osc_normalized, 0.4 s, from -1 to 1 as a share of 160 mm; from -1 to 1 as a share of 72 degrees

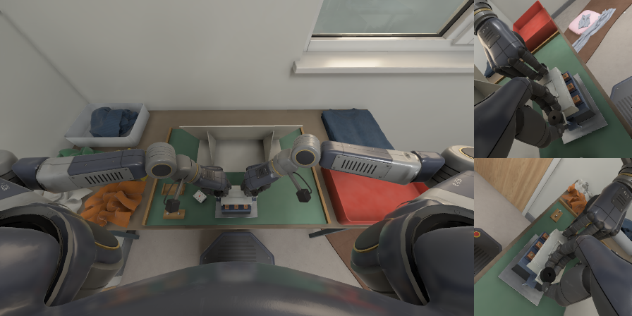R 296 -64 939, 0 -1 -100, -13 99 -1, 18, tips 14 30 124, 24 65 125, 7 60 125, -10 40 63, -21 39 57. L 290 69 938, 0 1 -100, -7 100 1, 18, tips 15 -30 124, 24 -63 125, 6 -64 125, -10 -40 61, -21 -40 54. Base. Head 0 58. Camera 102 -1 1473, 53 0 -85, 0 -100 0

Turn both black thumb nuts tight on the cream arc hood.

[-0.009, -0.003, -0.007, -0.001, -0.002, -0.520, 0.95, 0.002, 0.020, -0.011, 0.001, -0.006, -0.002, 0.000, 0.000, 0.000, 0.001, 0.002, -0.026, -0.002, 0.006, -0.017, 0.000, 0.000, 0.000, -0.001, -0.001, -0.522, 0.92, -0.009, -0.003, 0.004, 0.000, 0.000, 0.000, 0.000, 0.000, 0.000, 0.001, -0.007, -0.009, -0.008, -0.007, -0.020, 0.000, 0.000, 0.000, 0.000, 0.000]
